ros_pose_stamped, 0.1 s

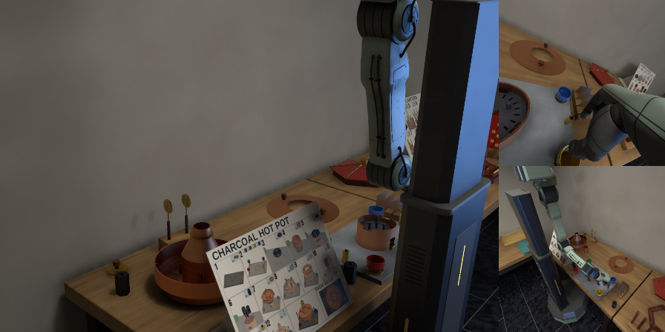R 157 -472 127, 0 0 -100, 83 -56 0, 32, tips 19 21 149, 19 92 150, 8 53 89, -13 48 80. Base. Camera -568 1226 872, 62 -71 -34, -75 -66 2
pose: {position: {x: 0.1573, y: -0.4723, z: 0.1271}, orientation: {x: -0.883, y: -0.470, z: -0.001, w: 0.002}}
gripper: {position: 0.0323}
thumb: {thumb_x: 0.0191, thumb_y: 0.0208, thumb_z: 0.1488}
index: {index_x: 0.0193, index_y: 0.0919, index_z: 0.1499}
middle: {middle_x: 0.0082, middle_y: 0.0526, middle_z: 0.0893}
ring: {ring_x: -0.0135, ring_y: 0.0485, ring_z: 0.0797}
base: {forward: 0.0000, left: 0.0000, turn_left: 0.000}

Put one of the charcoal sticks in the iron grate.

pose: {position: {x: 0.1459, y: -0.5283, z: 0.1179}, orientation: {x: -0.925, y: -0.379, z: 0.001, w: -0.002}}
gripper: {position: 0.0325}
thumb: {thumb_x: 0.0190, thumb_y: 0.0210, thumb_z: 0.1488}
index: {index_x: 0.0192, index_y: 0.0917, index_z: 0.1499}
middle: {middle_x: 0.0081, middle_y: 0.0524, middle_z: 0.0890}
ring: {ring_x: -0.0135, ring_y: 0.0485, ring_z: 0.0798}
